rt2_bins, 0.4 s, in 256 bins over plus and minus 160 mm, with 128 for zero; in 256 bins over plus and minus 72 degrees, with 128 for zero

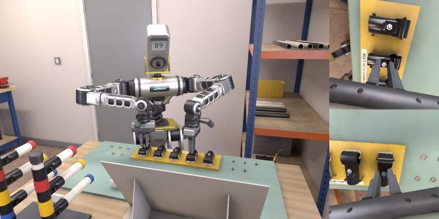R 389 -130 70, 0 0 -100, -19 -98 0, 17. L 501 82 70, 0 0 -100, 83 -56 0, 17. Base. Camera 1484 -220 582, -94 17 -29, 18 98 -2

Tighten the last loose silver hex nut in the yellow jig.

0 128 128 128 128 128 198 255 128 128 128 127 128 198 255 128 128 128
